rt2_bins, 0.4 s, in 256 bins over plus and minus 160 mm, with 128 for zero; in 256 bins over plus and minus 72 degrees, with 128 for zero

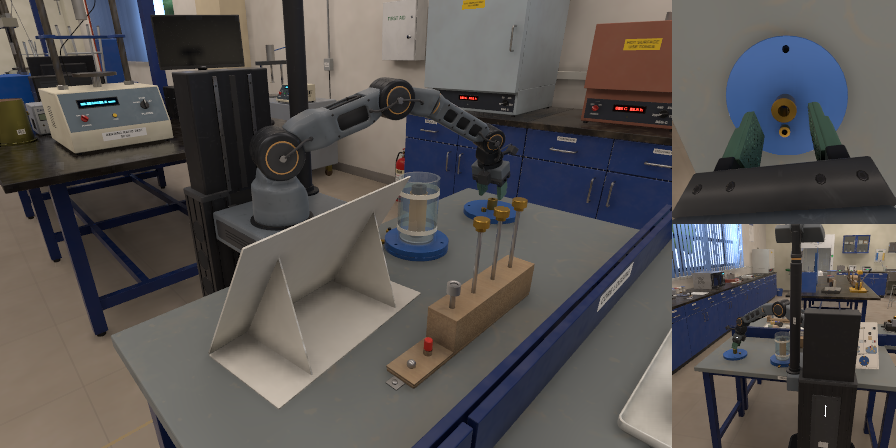R 291 630 905, 0 35 -94, 100 1 1, 51. Base. Camera 875 -553 1334, -68 62 -39, 68 74 -3

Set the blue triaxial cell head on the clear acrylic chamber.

0 127 137 104 128 128 128 118 128 128 128
